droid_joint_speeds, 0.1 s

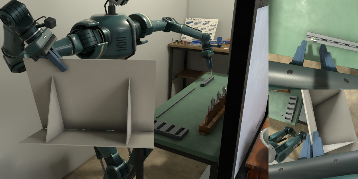R joints 118 108 -76 87 -64 115 -30, 259 -557 392, 37 46 -81, 48 -84 -26, 3. L joints 67 90 -93 53 119 -58 -46, 323 738 98, 27 0 -96, 0 -100 0, 30. Torso joints 411. Base. Camera 915 -1136 623, -52 78 -34, 84 55 -1

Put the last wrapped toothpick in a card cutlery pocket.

[0.00, 0.00, 0.00, 0.00, 0.00, 0.00, 0.00, 1.00, -0.07, -0.14, -0.05, -0.16, 0.11, 0.06, -0.07, 0.72, -0.001, 0.000, 0.000, 0.00]
